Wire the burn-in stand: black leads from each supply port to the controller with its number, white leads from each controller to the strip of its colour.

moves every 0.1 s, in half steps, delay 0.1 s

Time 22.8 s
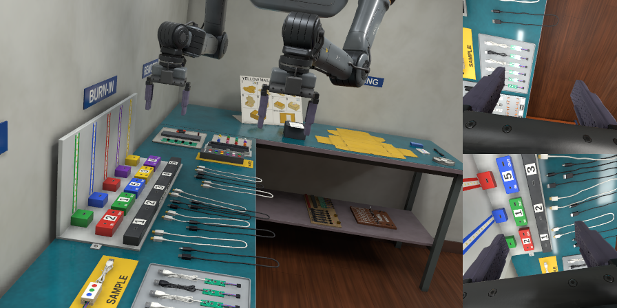C517 R461576573500600500600500495094e486528658 L537560496500600500600500495094e586526568

hold
B499502494
B497506479
B495511464
B494513458
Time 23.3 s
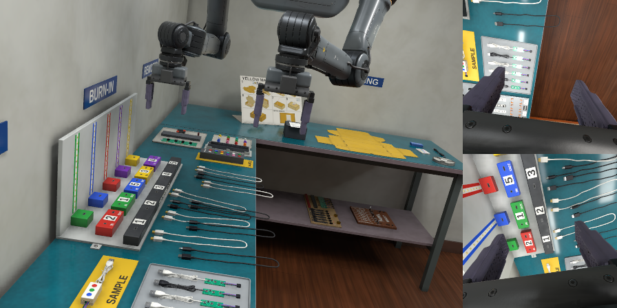C517 R461576578500600500600500491094e488528661 L534559497500600500600500491094e585526568

B495511465
B497506482
B498503488
B497504477
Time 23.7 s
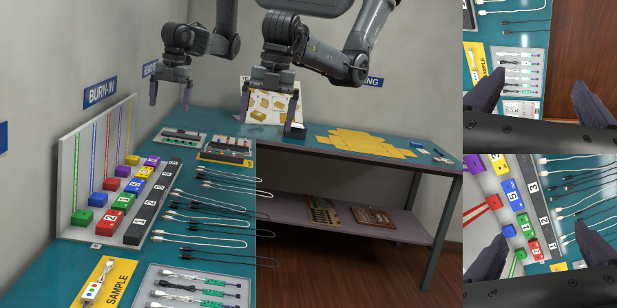C517 R462576587500600500598500482094e497528668 L527560500500600500598500482094e584526566

B495508460
B493511448
B492511445
B493510451
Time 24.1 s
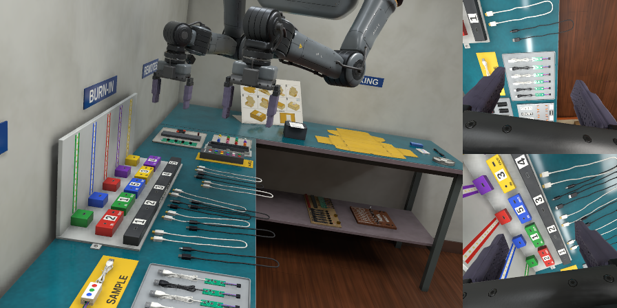C517 R461576601500600500595500469094e506528675 L515560506500600500595500470094e581526564

B496507465
B498503483
B498501489
B496503478
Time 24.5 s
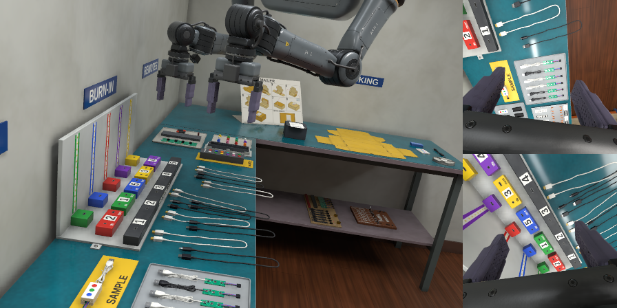C517 R462576610500600500592500461094e515528681 L507559511500600500592500461094e578526563

B494505461
B492507447
B491509439
B490509438
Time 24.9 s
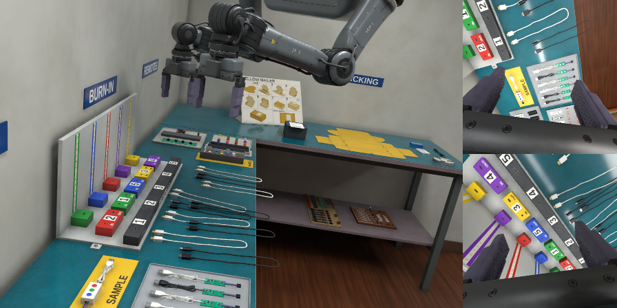C517 R464576625500600500586500449094e524528687 L496559521500600500586500449094e573526562

B491508443
B493506453
B495504468
B497502486
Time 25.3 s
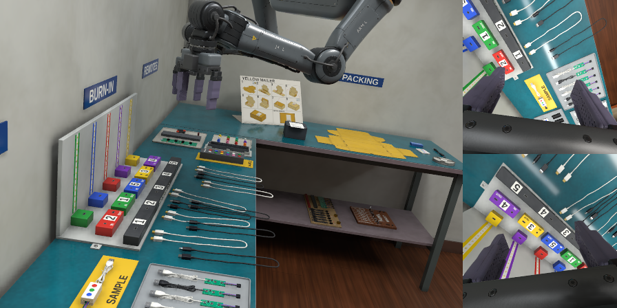C517 R470576642500600500577500436094e540528694 L484560534500600500577500436094e566526563

B498501491
B497501479
B494502461
B491503447
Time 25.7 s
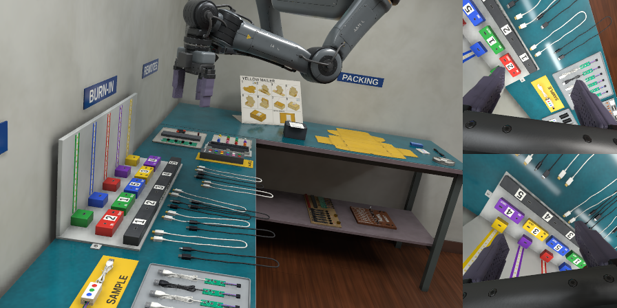C517 R472576648500600500573500431094e545528697 L480559540500600500573500432094e564526563

B489504439
B488505435
B489505436
B490504443
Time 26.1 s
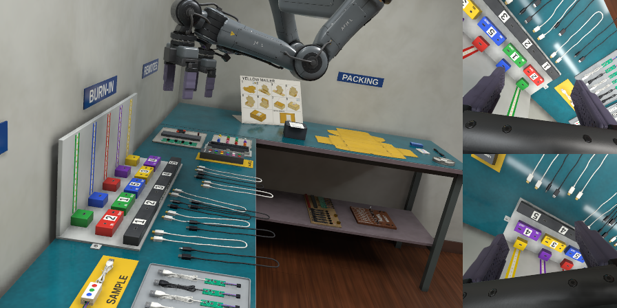C517 R482576668500600500558500419094e561528702 L469560561500600500559500419094e556526567

B492503454
B495502469
B498501486
B498500490
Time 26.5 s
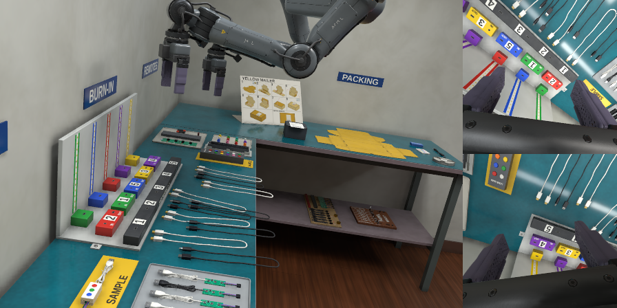C517 R490576680500600500548500412094e575528703 L464560575500600500548500412094e551526571

B496500479
B493500462
B491500447
B489501439
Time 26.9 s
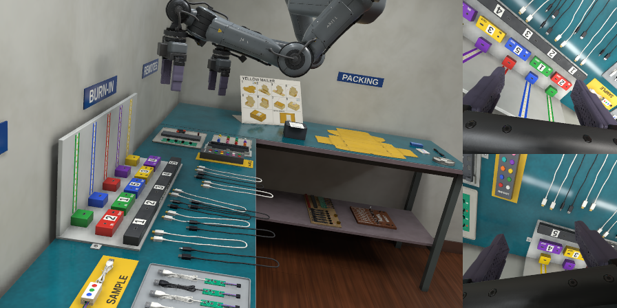C517 R496576688500600500540500408094e581528704 L461559586500600500541500409094e548526574

B489501437
B490500442
B492500452
B494500467
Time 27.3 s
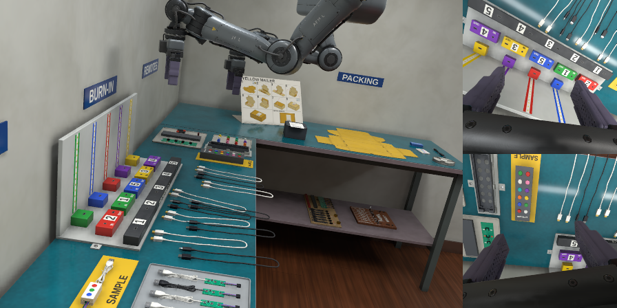C517 R512576704500600500523500403094e599528704 L458560610500600500523500403094e542526582

B497500485
B498500490
B497499478
B494498460
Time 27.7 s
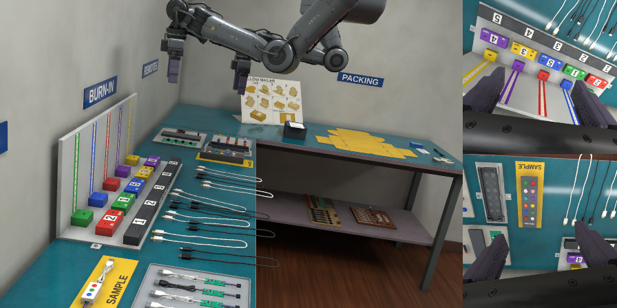C517 R517576709500600500517500401094e605528703 L458559617500600500517500401094e540526586

B491498448
B490498444
B492498448
B494498460
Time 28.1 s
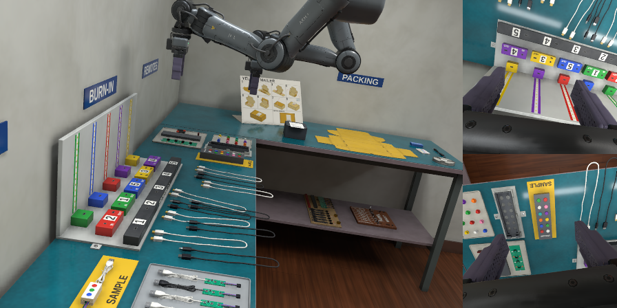C517 R533576720500600500501500400094e618528701 L461560639500600500501500400094e536526594

B496499478
hold
hold
hold
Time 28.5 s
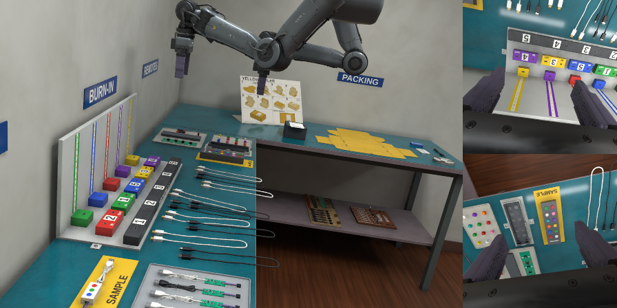C517 R539576723500600500495500400094e625528698 L462560647500600500495500400094e534526599

hold
hold
R499504488500500500460 L494508499502504504460
R501510474500498502460 L488518499503508510460
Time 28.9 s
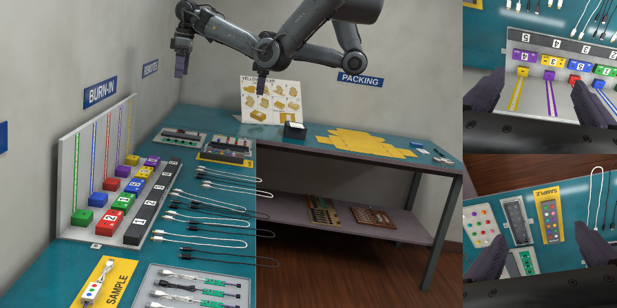C517 R539576723500600500495500400094e624528699 L462560647499600500495500400094e535526599

R503518454501492508460 L480530498504512517460
R503522438502480516500 L470540497503518524460
R503524430505450525460 L467550492503526532460
R504526428513420532460 L469558489502534538464
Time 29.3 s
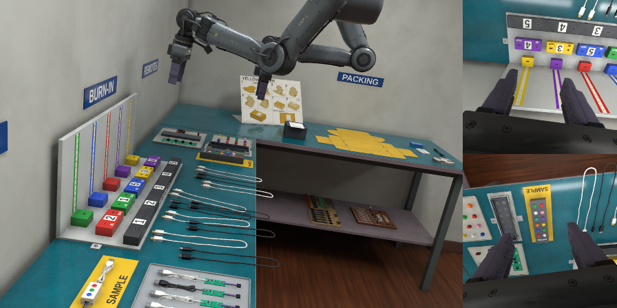C517 R539581712491600501508502400069e631525697 L456567646485599504483501401055e538529597

R501526430520404534460e569438495 L477560486498542542500
R499524430527396533500e554452576 L487558487491548543500
R500522428535396532500e529468604 L497552490487552543500
R504524426543398533500e511480582 L507546495481556544500
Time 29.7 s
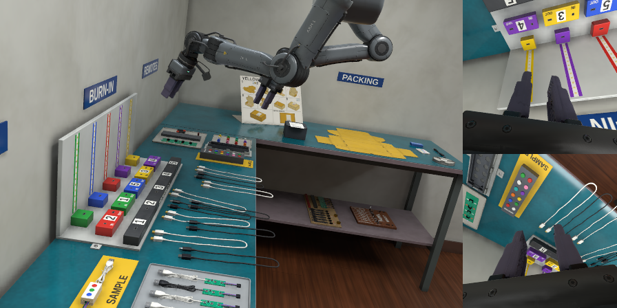C517 R539586696466594502570527434033e644513700 L452580643457590510453488412025e547534586

R506526428549402531500e501492550 L520538504479556546500
R503526432555406532500e493504531 L535534514477556546500
R501524432561410531500 L546526519475554546500
R501524432569414531500 L554518522475552546500e498488441
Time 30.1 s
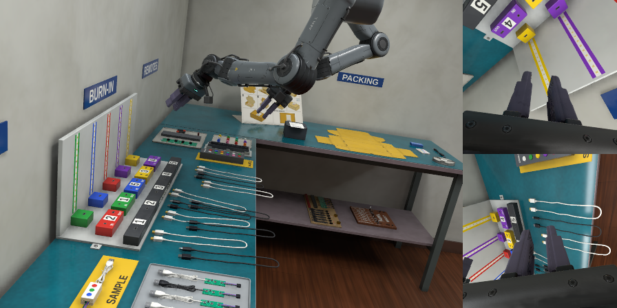C517 R540592680443582503582557512022e645511712 L457588645435573520432454443025e549535567

R501524430573418530500 L560508518475546548500
R503524432577422530500 L567502511473540547500
R501524436583428531500 L570494501471534549500
R500520444583436529500 L575490494469528549500
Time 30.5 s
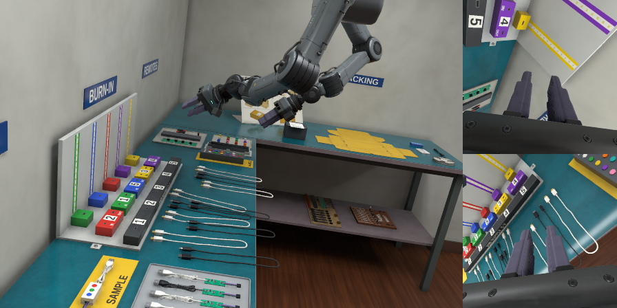C517 R541597667425567504545546576022e639517712 L469590648422555531438426474025e549533556

R500514458568452521500 L584496485463522542500
R501508476549468513500 L595506480460518534500
R499504488525484507500 L605524473455518523500
L614538468448516513500
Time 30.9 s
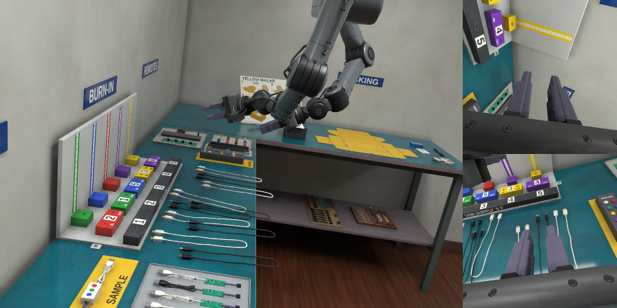C517 R541600657414550504505501600022e632523708 L491590644413536534466407512025e555534553

R500500500 L618542464445516506500e543504491
L620540465445518502500e554502488
L607530463447520502500e575500480
L595520462447522504500e587496477
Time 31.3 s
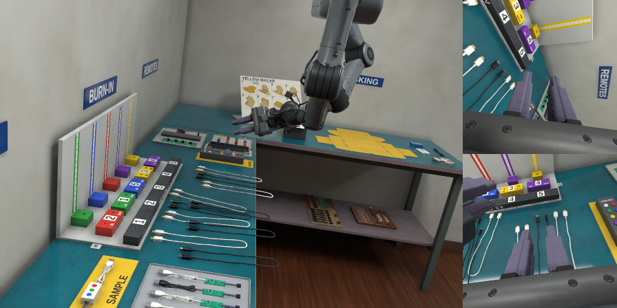C517 R540600657413550504504500600022e631524707 L517598636416545530475419553025e566535550

L574508462447522506500e583492477
L558500464447524508500e575488478
L540494464448524513500e568484481
L528488463450522515500e554484482
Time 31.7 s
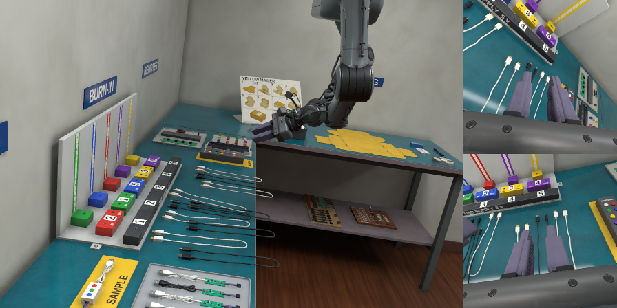C517 R541600657414550504504500600022e631524708 L533599627418552525492446584025e584533545

L520486462456518513500e542484484
L514486463461514512500e532486485
L513490469467510509500e519490490
L511492475475508507500e517492492
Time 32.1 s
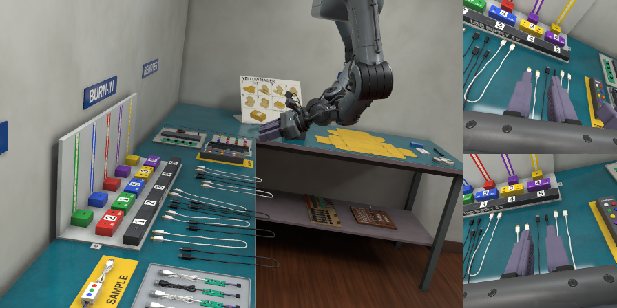C517 R541601657414550504504500600022e631524708 L537597619416551519507477597025e594529541

L506492483483506504500e519492494
L503496490490502503500e516494498
Le510496501
L500500498500500500500
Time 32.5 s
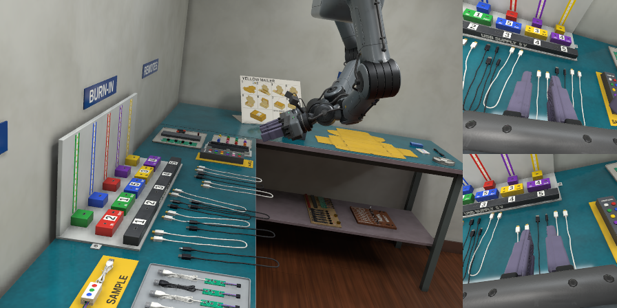C517 R541600657414550504504500600022e631524708 L539595616415550516511488599025e598528540

hold
L500500500
B501500500
B509499500
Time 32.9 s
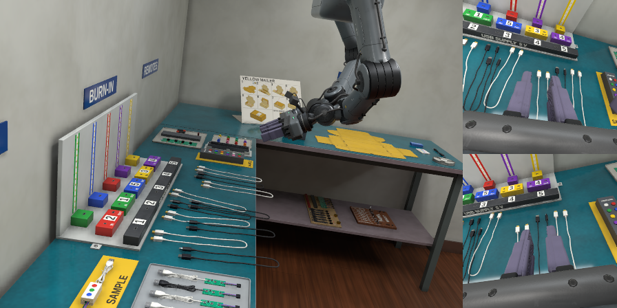C517 R541600657414550504505500600022e631524707 L539595615415550516511488599025e598528539

B523499500
B538498500
B548497500
B552496500
